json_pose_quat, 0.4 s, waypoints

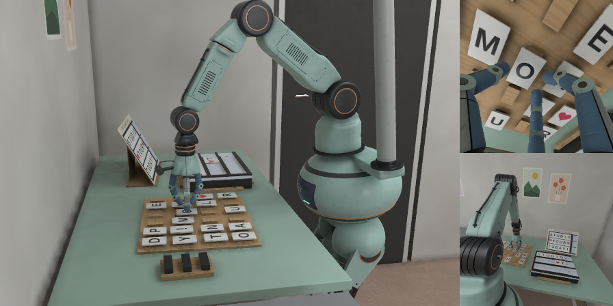R 469 46 45, 0 0 -100, -7 -100 0, 42, tips 0 -49 146, 17 9 147, -17 10 146. Base. Camera 612 1329 541, -20 -94 -26, -98 21 0
{"arm": {"position": [0.469, 0.046, 0.045], "rotation": [0.001, 0.999, -0.037, 0.002], "gripper": 0.042, "thumb": [0.000, -0.049, 0.146], "index": [0.017, 0.009, 0.147], "middle": [-0.017, 0.010, 0.146]}, "base": [0.000, 0.000, 0.000]}

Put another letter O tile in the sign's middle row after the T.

{"arm": {"position": [0.467, 0.046, 0.023], "rotation": [0.000, 0.999, -0.033, 0.003], "thumb": [0.000, -0.049, 0.147], "index": [0.017, 0.010, 0.146]}}
